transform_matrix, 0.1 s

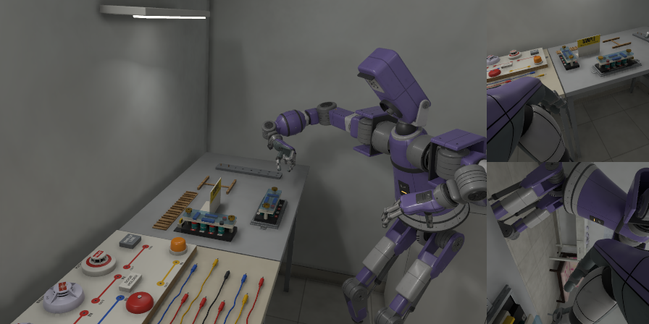R 329 -399 957, 51 62 -59, -74 67 6, 14, tips 15 26 125, 15 67 125, 6 43 75, -10 40 66. L 361 297 1062, -27 -32 -91, -76 65 0, 96, tips 15 12 123, 21 -106 124, 4 -106 125, -13 -107 122. Base. Camera 1233 985 1582, -42 -84 -35, -90 43 5
right matrix: -0.431 -0.743 0.512 0.329 -0.411 0.667 0.622 -0.399 -0.803 0.058 -0.593 0.957; gripper: 0.014; thumb: 0.015 0.026 0.125; index: 0.015 0.067 0.125; middle: 0.006 0.043 0.075; ring: -0.010 0.040 0.066
left matrix: -0.585 -0.764 -0.271 0.361 -0.692 0.645 -0.324 0.297 0.422 -0.002 -0.906 1.062; gripper: 0.096; thumb: 0.015 0.012 0.123; index: 0.021 -0.106 0.124; middle: 0.004 -0.106 0.125; ring: -0.013 -0.107 0.122
base: 0.000 0.000 0.000

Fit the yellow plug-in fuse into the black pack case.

done
